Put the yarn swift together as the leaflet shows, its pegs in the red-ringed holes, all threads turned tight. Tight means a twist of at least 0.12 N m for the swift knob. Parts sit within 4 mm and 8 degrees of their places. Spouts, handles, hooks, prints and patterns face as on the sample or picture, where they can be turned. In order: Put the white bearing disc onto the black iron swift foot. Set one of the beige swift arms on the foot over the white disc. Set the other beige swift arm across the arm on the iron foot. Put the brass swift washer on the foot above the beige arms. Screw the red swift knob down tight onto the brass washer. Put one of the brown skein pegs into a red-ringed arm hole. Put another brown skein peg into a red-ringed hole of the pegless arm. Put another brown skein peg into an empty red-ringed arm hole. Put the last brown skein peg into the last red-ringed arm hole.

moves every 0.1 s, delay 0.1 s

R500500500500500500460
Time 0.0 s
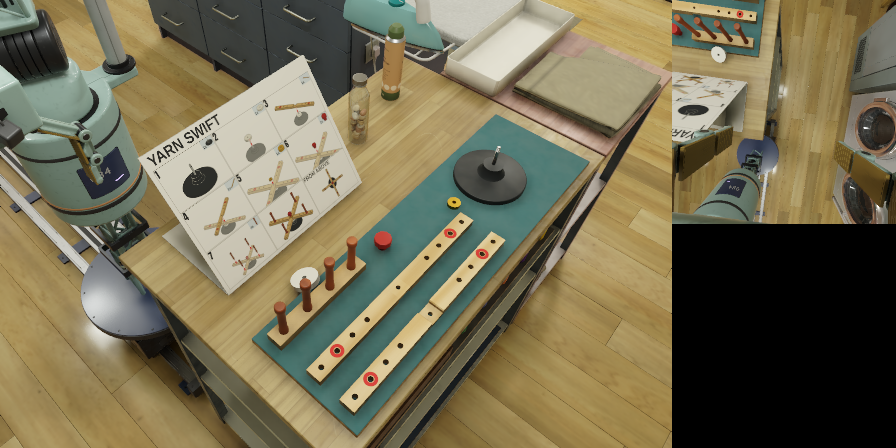C552 R383661384500600500433500426176e341518477

R504502501500500500460
R509506502500500499460
R519513504499500499500
R531520506498500498500
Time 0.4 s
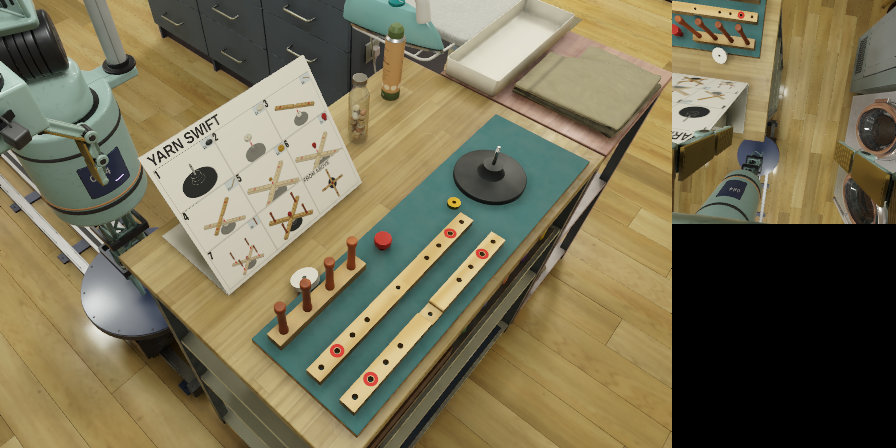C552 R386663385500600500433500426176e342518477

R541525509497500497500
R544528510497500496500
R546529511497500495460
R547529510497499495460
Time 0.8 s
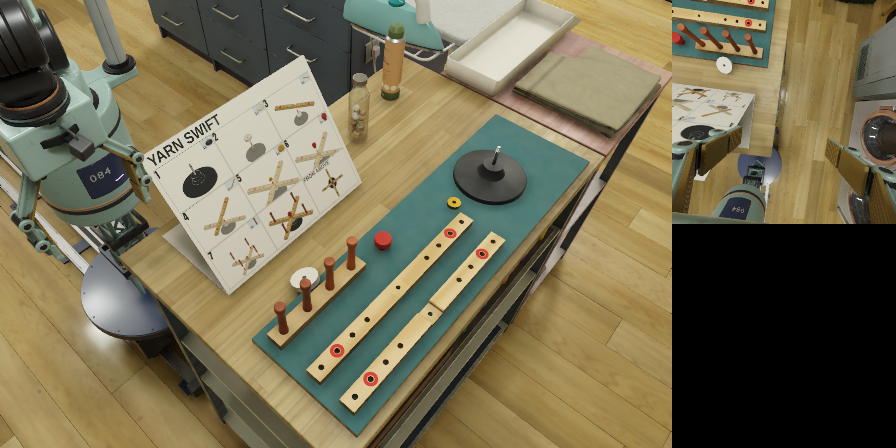C552 R404675389502600496433499426145e349520473

R547529510497499494460
R546529510498500494460
R546530511498500494471
R547530510497500495500
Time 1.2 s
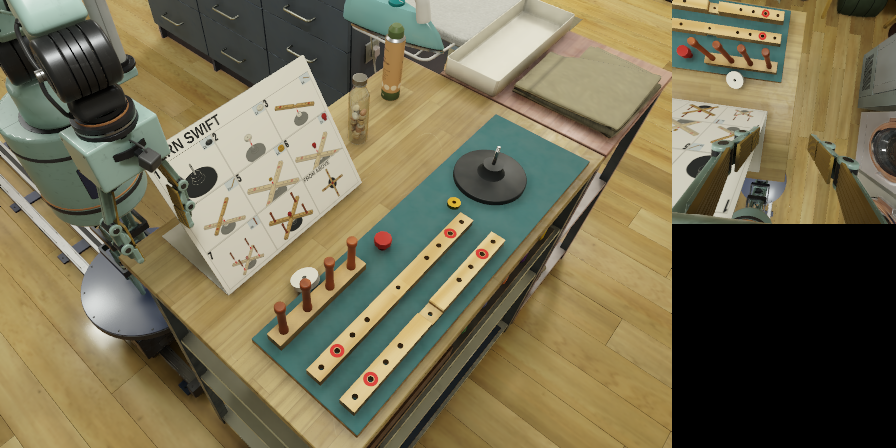C552 R424687393507600493433499426087e361524468

R546529510497500495500
R547529510497500494500
R547529510497500494500
R547529511497499495500
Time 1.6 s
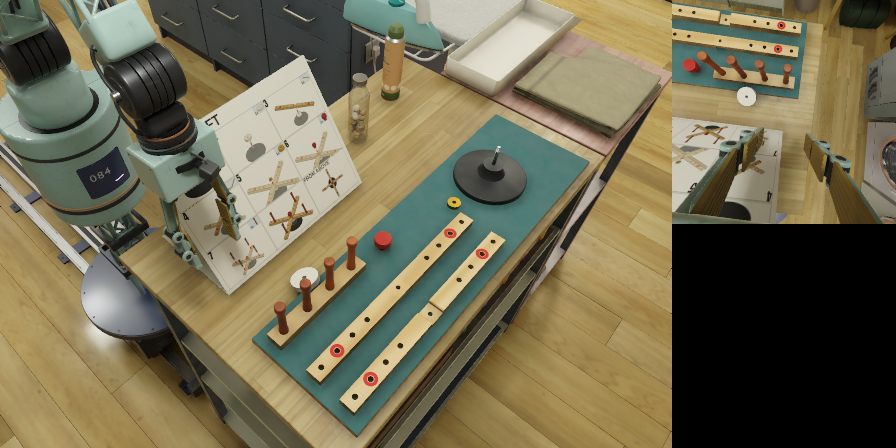C552 R444701397511599488432499426079e375530464

R547529511497499495500
R546529510498500495500
R546529510498500495500
R547529510497499494500
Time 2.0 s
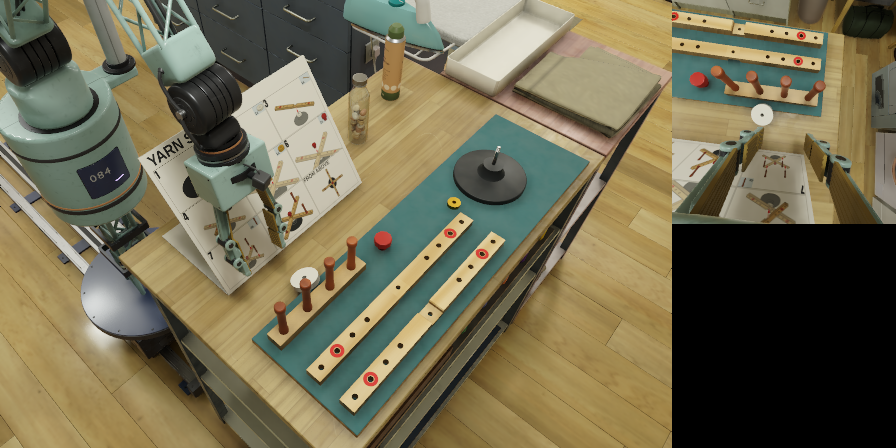C552 R464714402515598485432499426079e391538461

R540528509497499495500
R529526507498500496500
R517520504
R508514501499499497500
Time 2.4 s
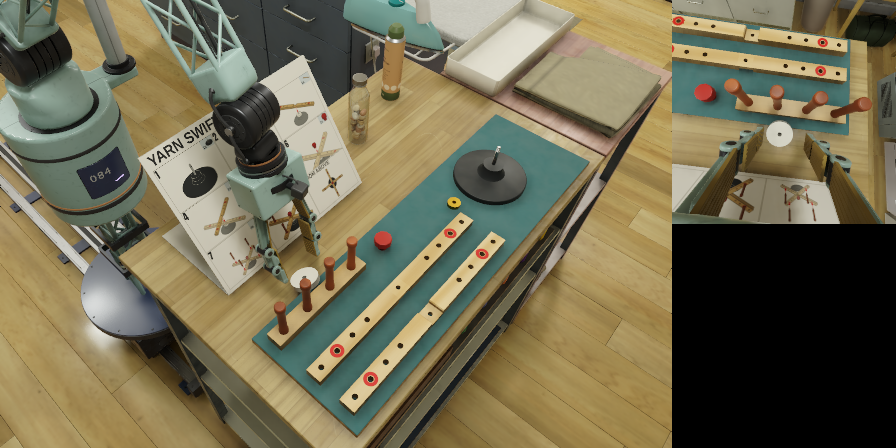C552 R480726405519597482432499426079e406547460

R501509500
R499506500
hold
R500501499
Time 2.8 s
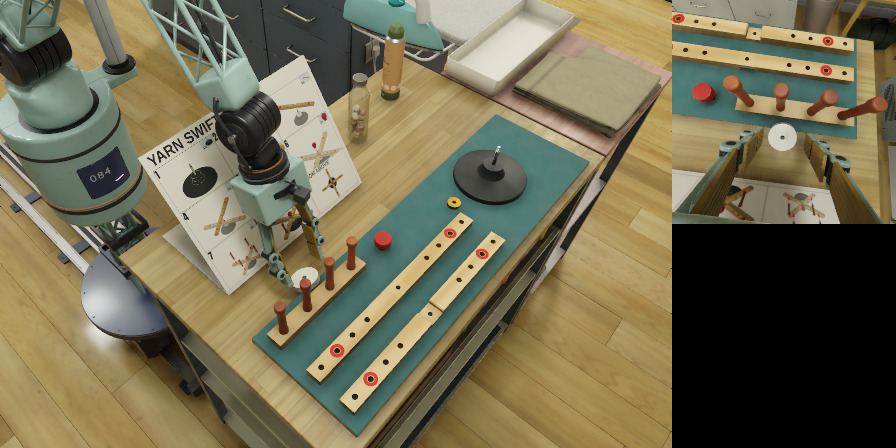C552 R481729405521596481433500426080e409550459

hold
R500500500
hold
R499502501
R499506502
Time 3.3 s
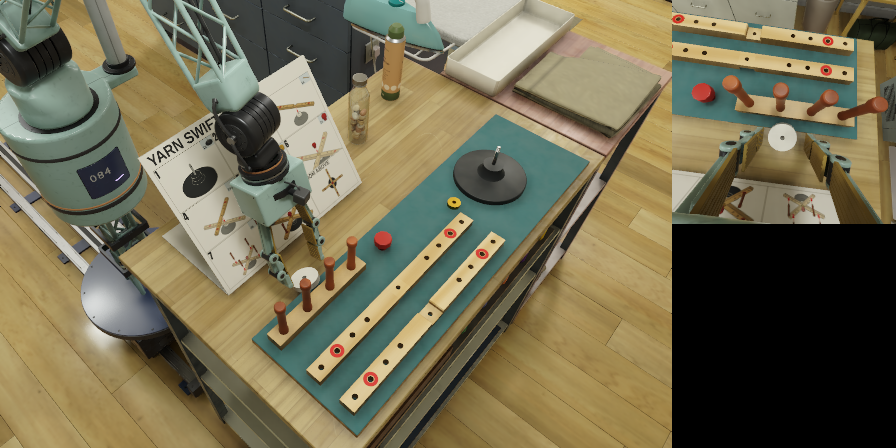C552 R481729405521596481433500426079e409550458

R499512502
R499517502
R500518501
R502514500
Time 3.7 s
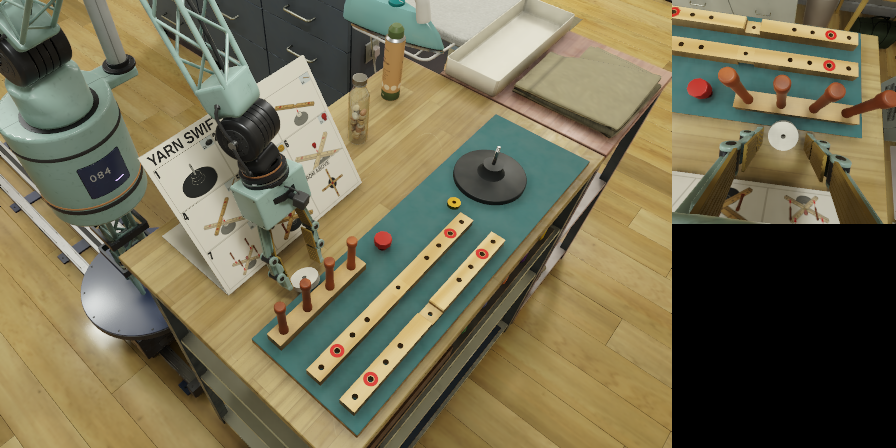C552 R480734406521596481433500426079e411553457

R502508499
R501505499
hold
hold
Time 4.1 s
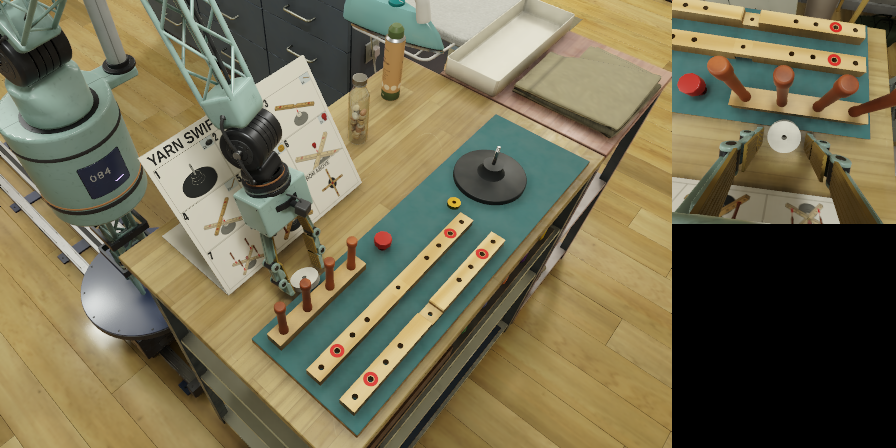C552 R481739406521596481433500426079e414555455

R500500500500501500474
hold
R500500500500500500500
hold
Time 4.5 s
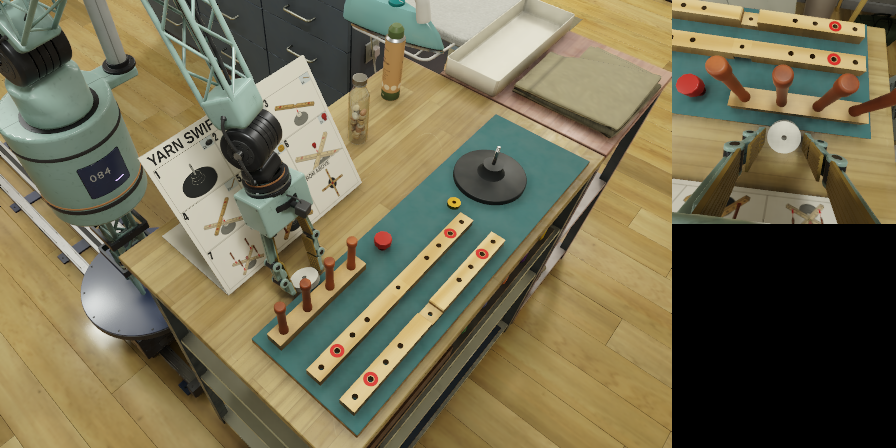C552 R481739406521596481432500426065e414556455

hold
hold
hold
R500500500500500500490
hold
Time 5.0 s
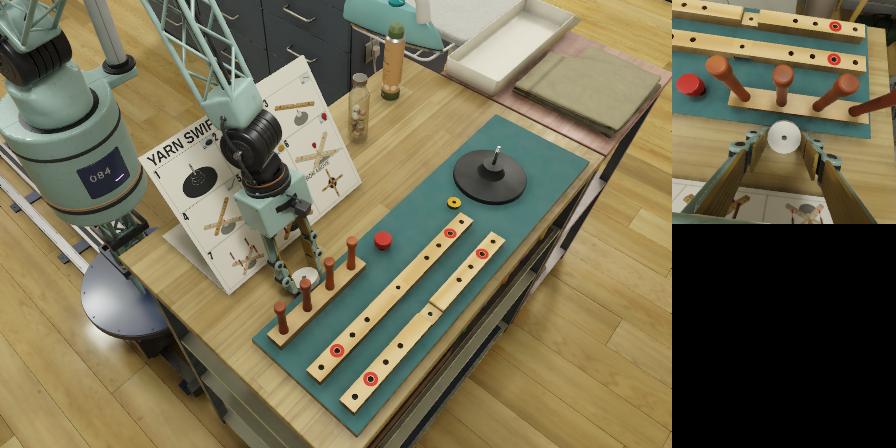C552 R481739406521596481433500426061e414555455

hold
hold
hold
R499495501
R498488501
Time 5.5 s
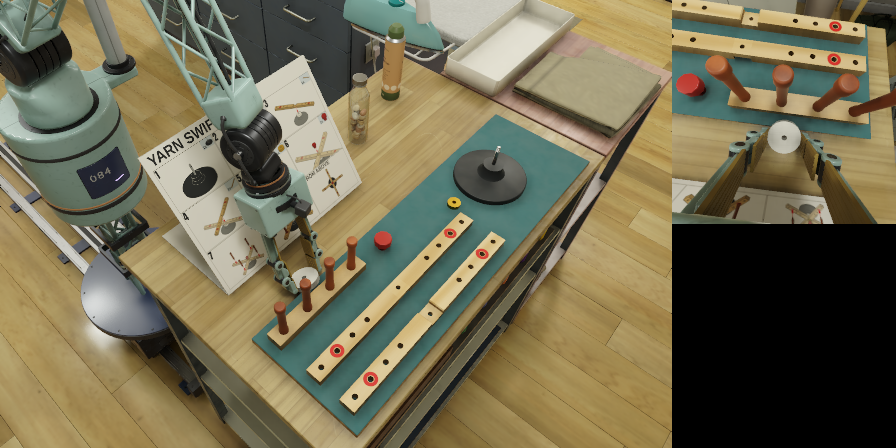C552 R481739406521596481433500426061e414556455

R497477501502500503500
R498468501505500505500
R500460502507500508500
R502455502508500509500
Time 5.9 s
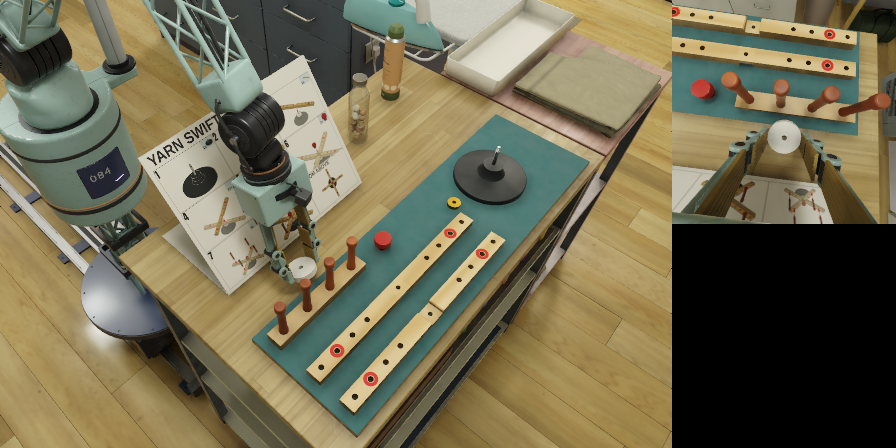C552 R480727406516597485433500426061e409550458

R510454504509500510500
R517458506509500509500
R525467509508500508500
R527476510506500507500
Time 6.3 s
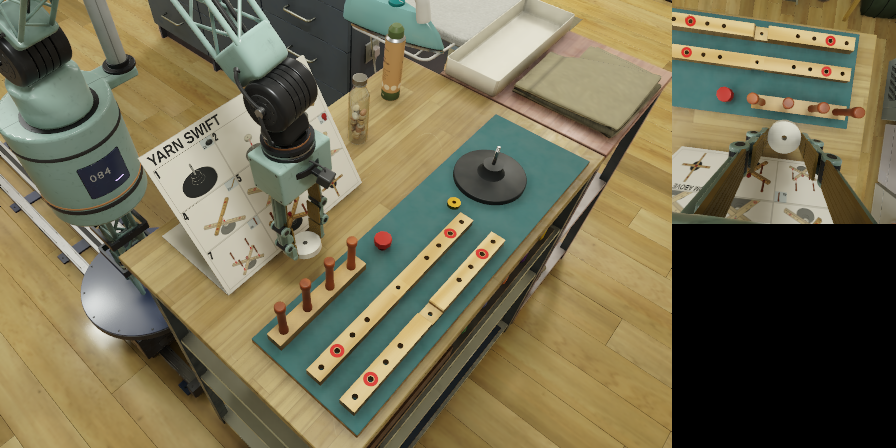C552 R485708408503600497433500426061e406547461

R523485509504500504500
R516491506503500502500
R508495503
R505499502501500500500
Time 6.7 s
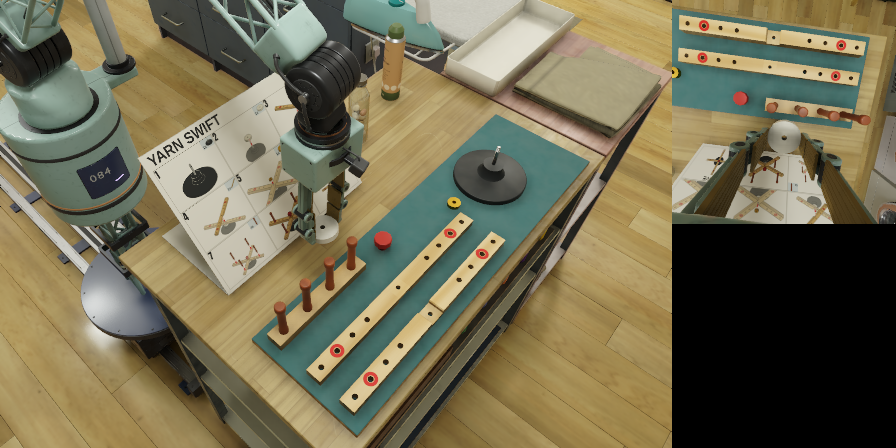C552 R493702411497600502433499426061e412551461

R502500501
hold
hold
B501500501
B508500509
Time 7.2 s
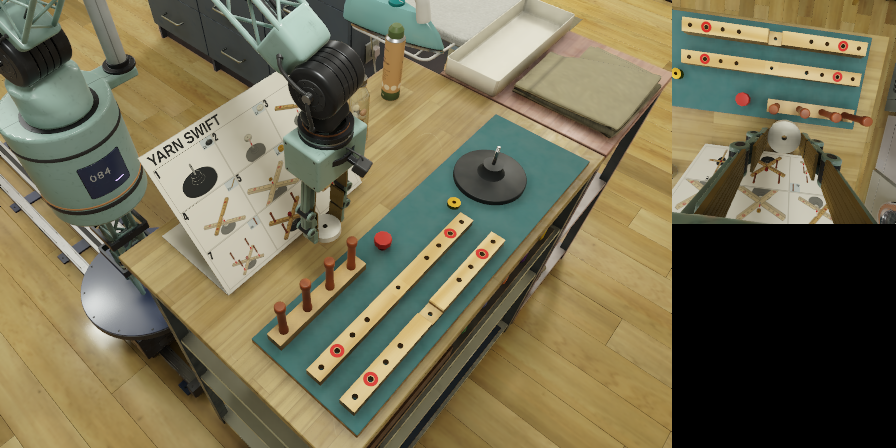C552 R494702412497600503433500426061e413552461

B521500524
B535500540
B546498553
B553496561
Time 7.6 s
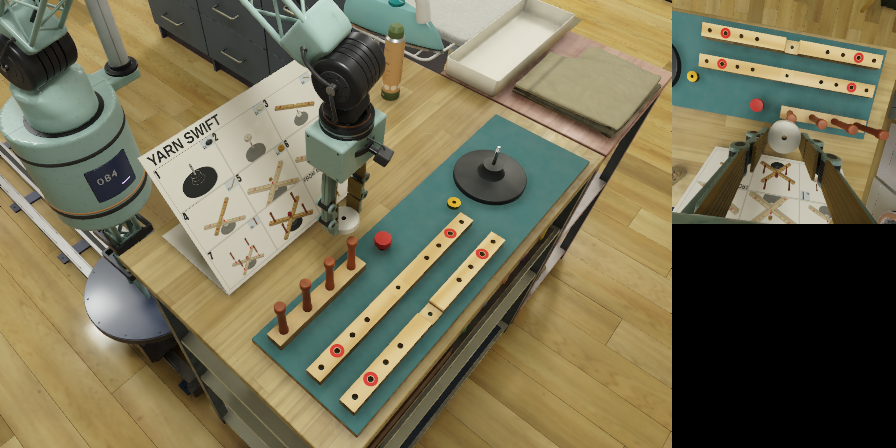C552 R507702418498600503438501422061e422551462

B555495563
B552492559
B544490552
B532492539
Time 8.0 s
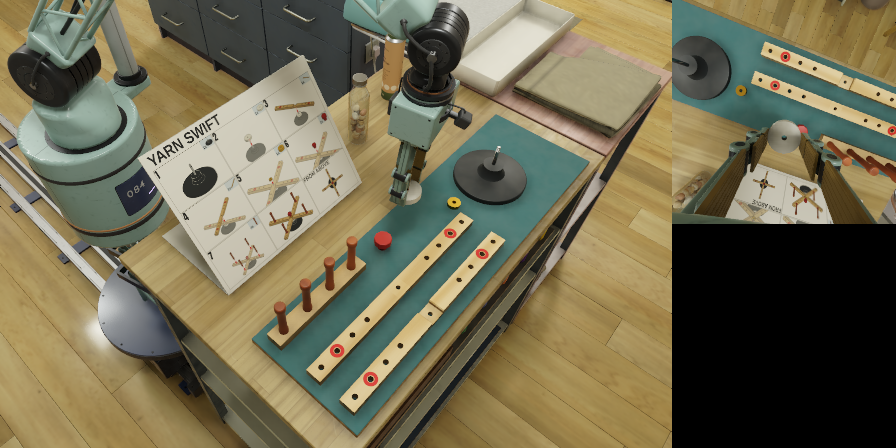C552 R540702438495600501453498412061e449552466

B518495523
hold
hold
hold
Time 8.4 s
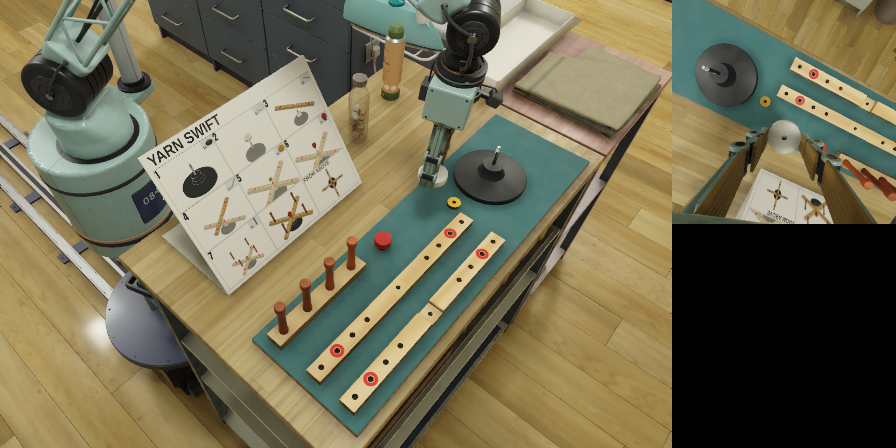C552 R551702448495600501460498408061e459552469

hold
hold
hold
R500494500
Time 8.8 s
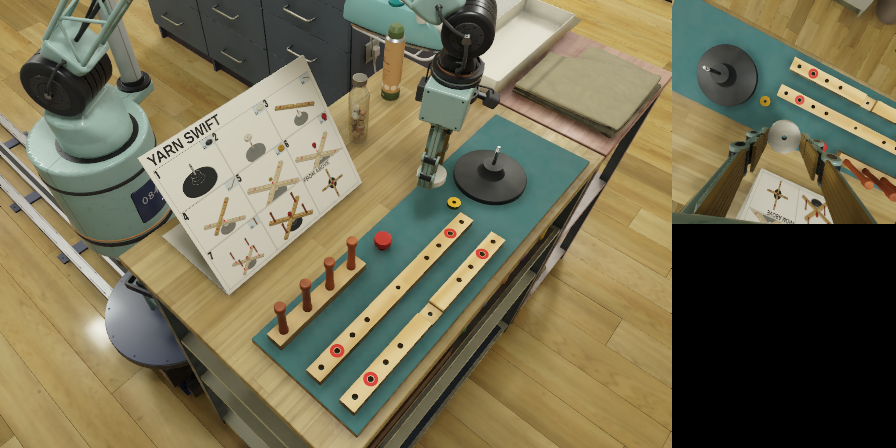C552 R551702448496600502460500408061e458552468

R501488501
R509482507
R520483514
R531492521
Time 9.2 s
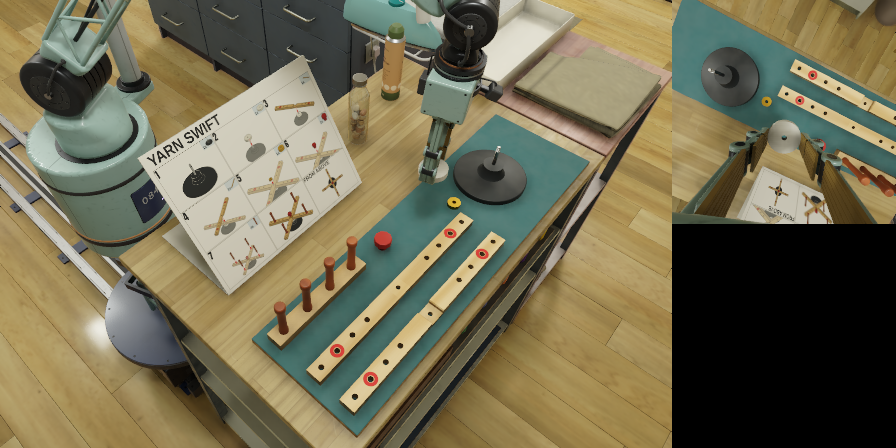C552 R552697449496600502460500408061e457551469

R538504526
R542510529
R542510530
R541509530
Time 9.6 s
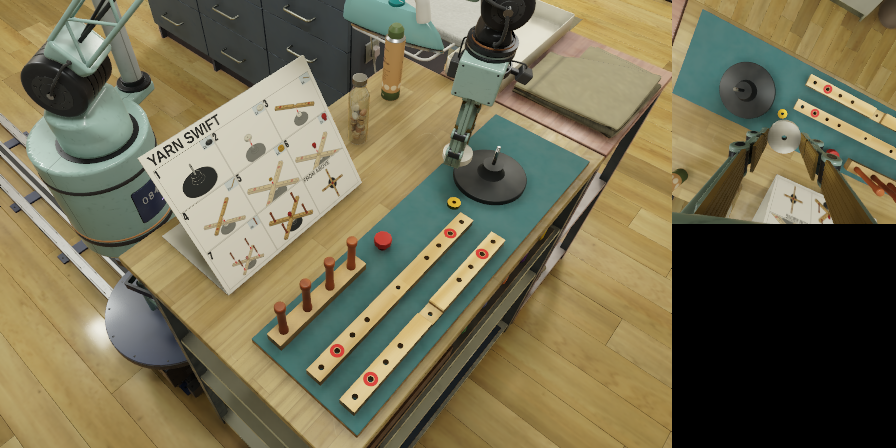C552 R567696459494600501460499408061e468559474

R541509529
R541509529
R539509527
R530510521501500498500
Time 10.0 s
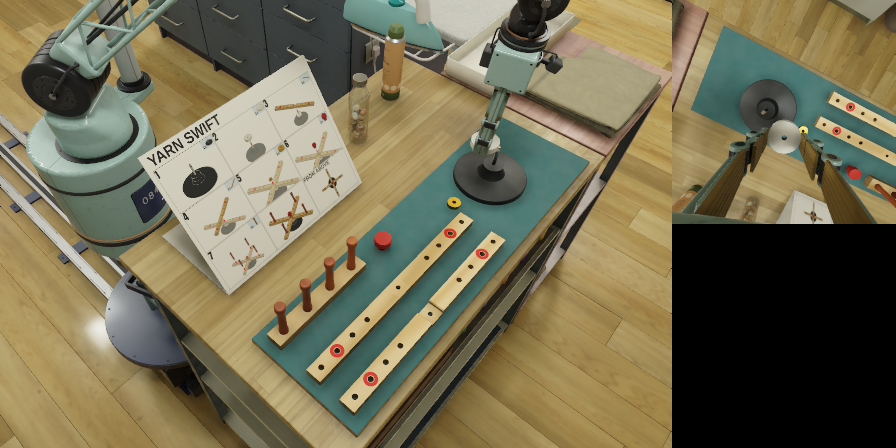C552 R585700472494600501460499408061e480573481

R521511515
R512512508
R506512504
R502510501
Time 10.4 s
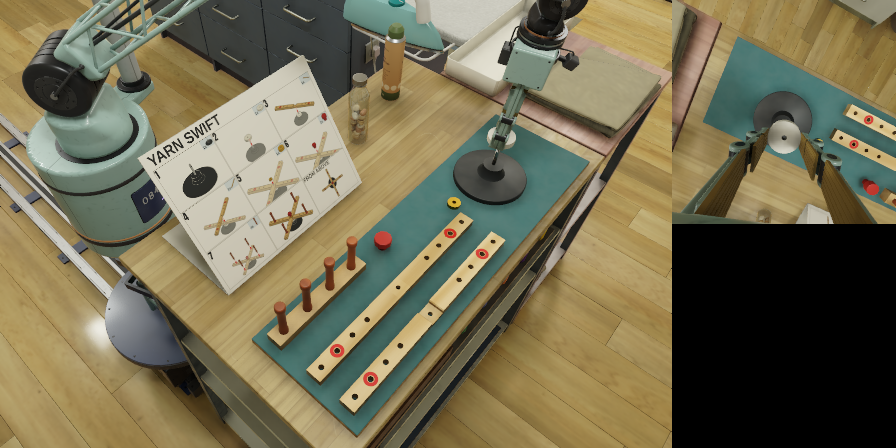C552 R595704479495600501460499408061e488582484

R500507500
R500504499
R500503499
R500502500
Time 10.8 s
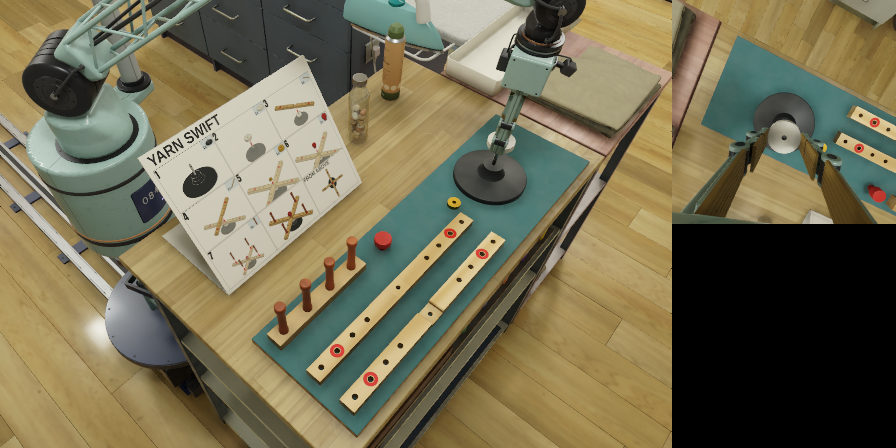C552 R596708479496600502460500408061e488583484

hold
R500501500
R500501500
hold
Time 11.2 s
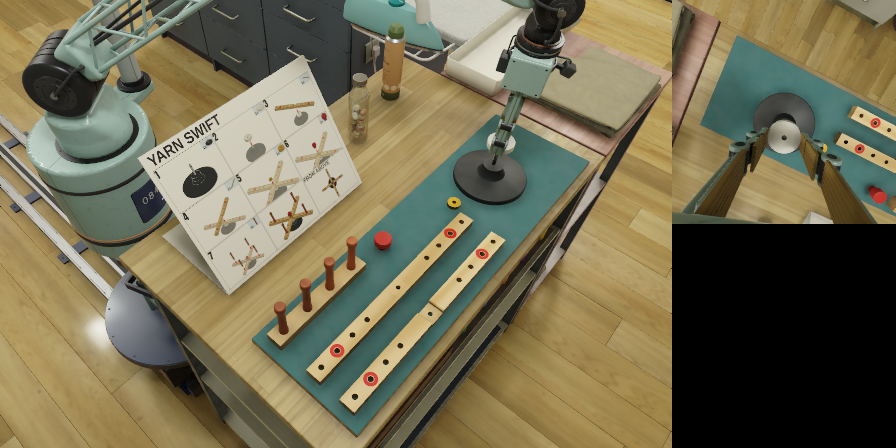C552 R596709479496600502460500408061e489583484

hold
R500500500
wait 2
R500501500
R500502501
R500504501
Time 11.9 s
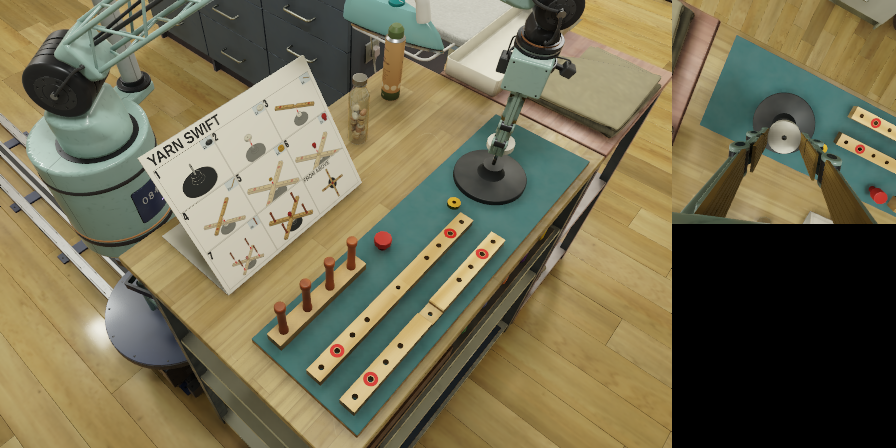C552 R596709479496600502460500408061e489583484

R500505500
R500506500
R500505500
R500505500
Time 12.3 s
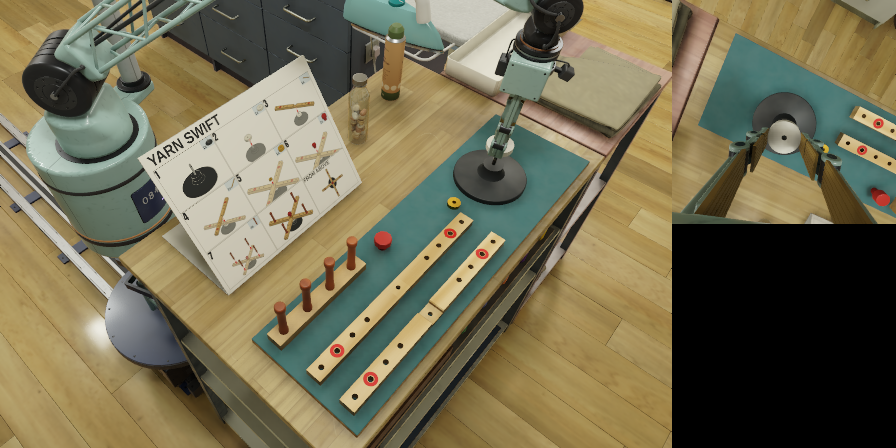C552 R596711479496600502460500408061e489584484

R500505500
R501506500
R501505500
R500506500
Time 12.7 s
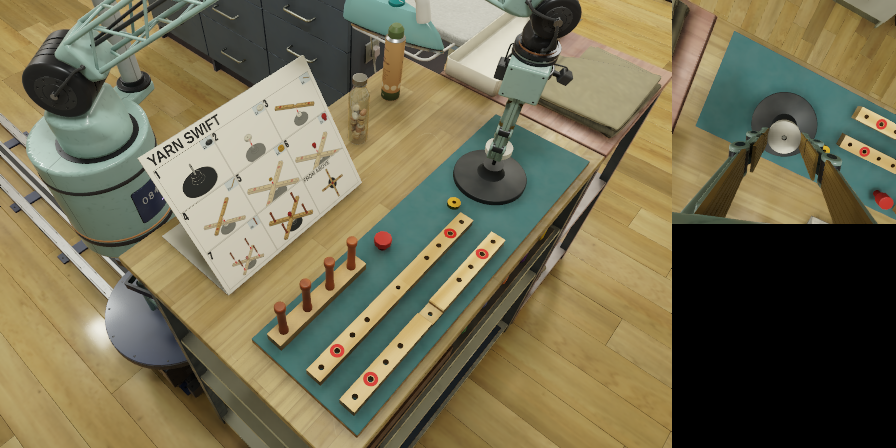C552 R596713479496600502460500408061e490585484

R500508500
R500500500
hold
hold
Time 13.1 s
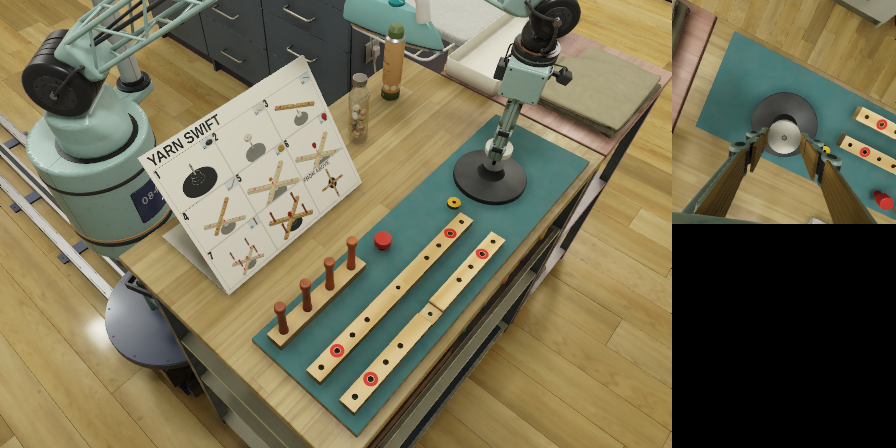C552 R596713479496600502460500408061e490585484

hold
hold
hold
hold
R500499500
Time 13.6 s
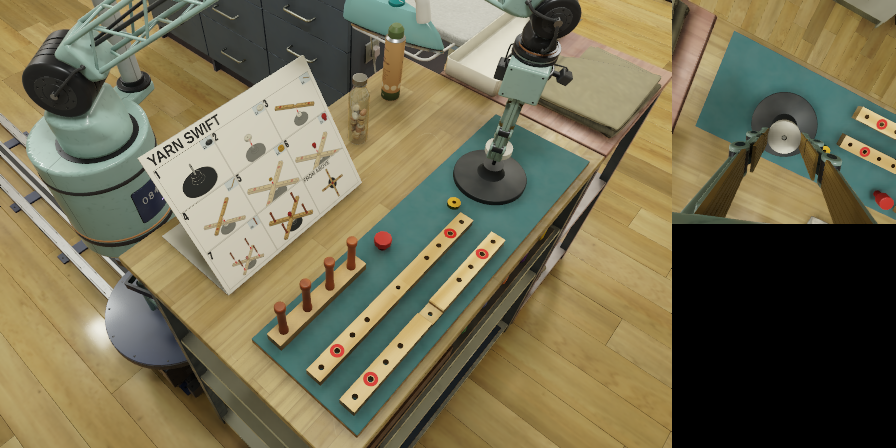C552 R596713479496600502460500408061e490585484

hold
R501499500
R501500500
R500503499
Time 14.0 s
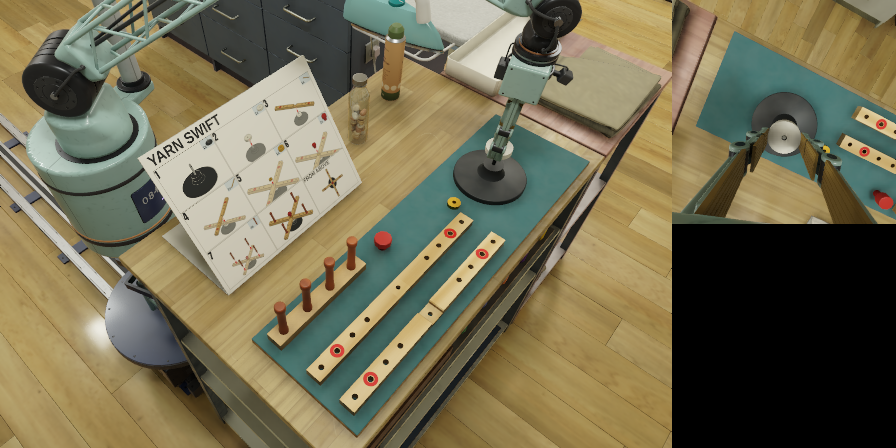C552 R596713479496600502460500408061e490585484

R500505499
R500506500
R501509500
R501501500
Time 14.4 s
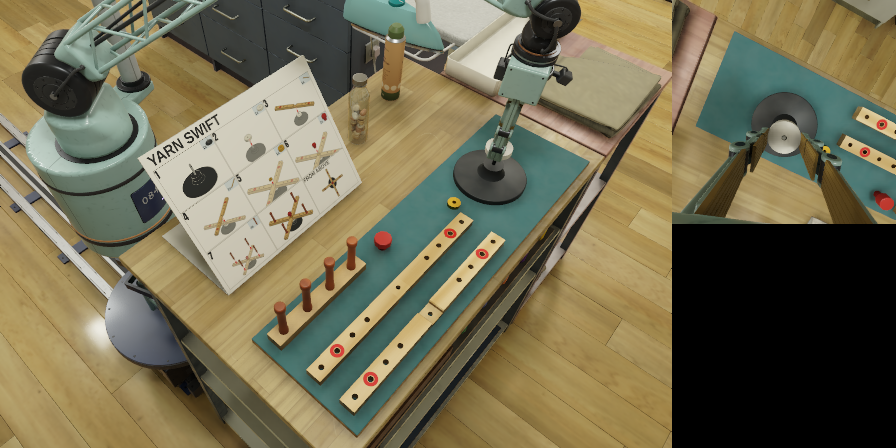C552 R596713479496600502460500408061e490585484

hold
hold
hold
hold
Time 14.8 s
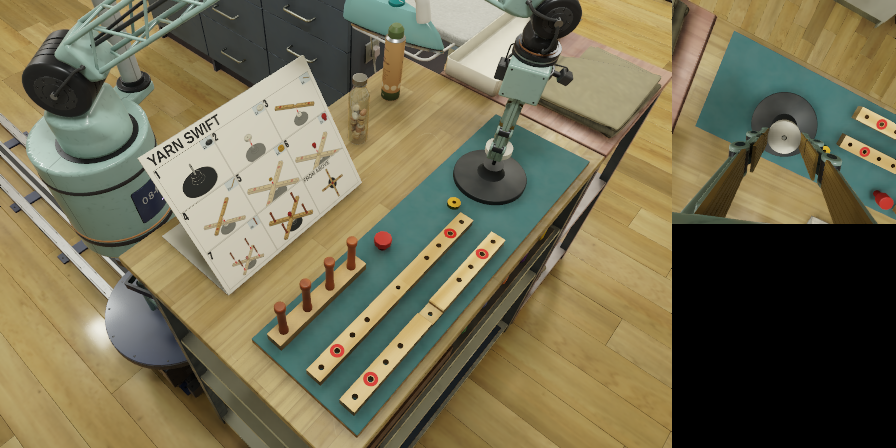C552 R596713479496600502460500408061e490585484

hold
hold
R500502499
hold
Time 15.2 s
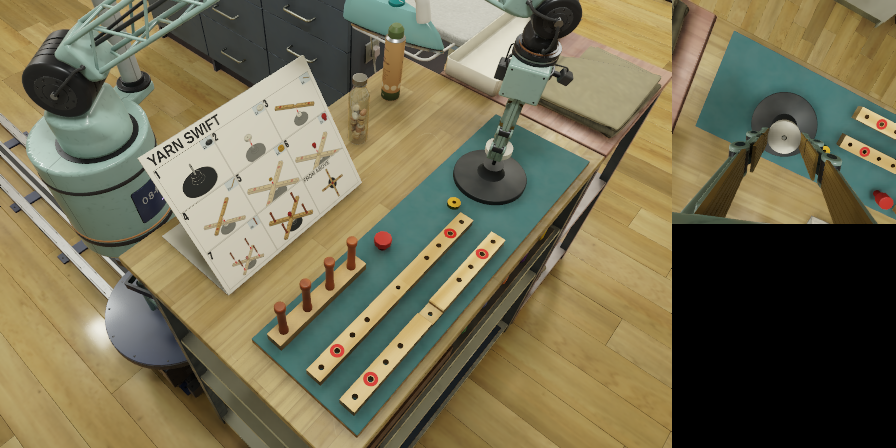C552 R596713479496600502460500408061e490585484

hold
R500503500
R500503499
R500503500
hold
R501503500
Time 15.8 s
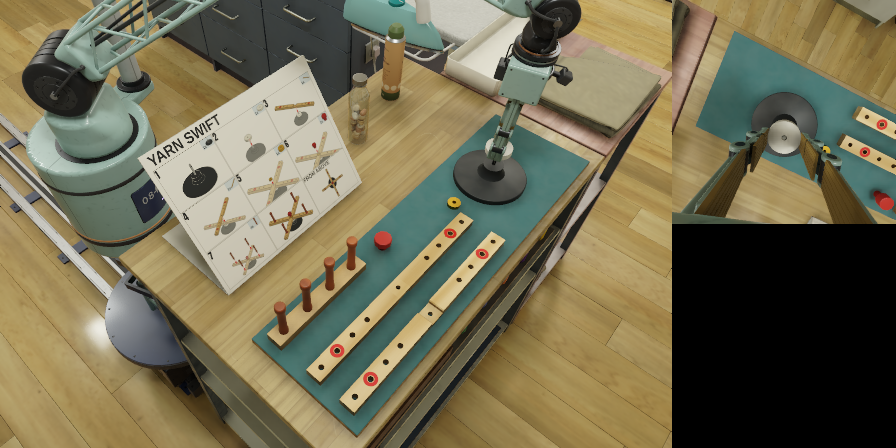C552 R596713479496600502460500408061e490585484

R501503499
hold
R500502498
hold
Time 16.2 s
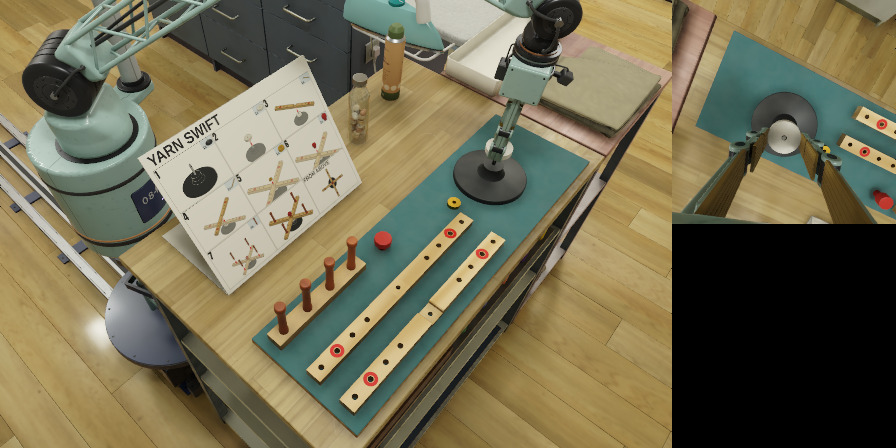C552 R596713479495600502460500408061e490586484

R499503499
R499503499
hold
R499503500
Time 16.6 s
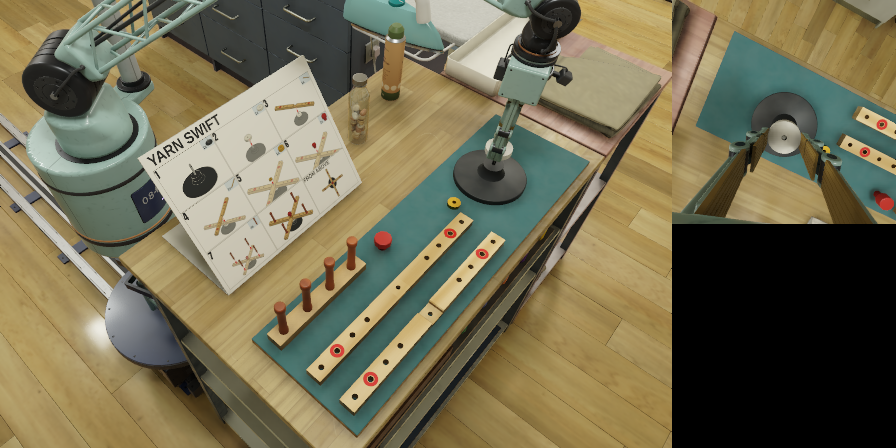C552 R596713479496600502460500408061e490585484

R499503501
hold
R500503502
hold
